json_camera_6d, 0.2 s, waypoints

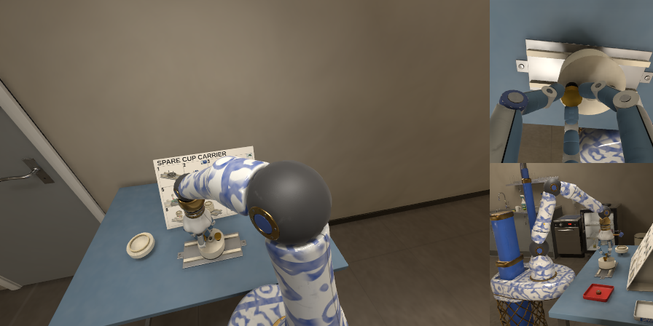R -151 264 615, 0 80 60, 97 14 -18, 20, tips 0 -18 146, 16 9 146, -16 9 146. Base. Camera 678, 0 -80 -60
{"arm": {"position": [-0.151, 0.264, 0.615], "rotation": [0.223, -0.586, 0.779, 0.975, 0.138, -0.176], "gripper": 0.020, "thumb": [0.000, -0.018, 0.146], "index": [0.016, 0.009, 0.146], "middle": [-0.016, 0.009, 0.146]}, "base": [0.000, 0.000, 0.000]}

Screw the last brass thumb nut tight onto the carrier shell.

{"arm": {"position": [-0.151, 0.264, 0.615], "rotation": [0.491, -0.524, 0.696, 0.871, 0.299, -0.389], "gripper": 0.026, "thumb": [0.000, -0.020, 0.146], "index": [0.018, 0.010, 0.147], "middle": [-0.018, 0.011, 0.146]}, "base": [0.000, 0.000, 0.000]}
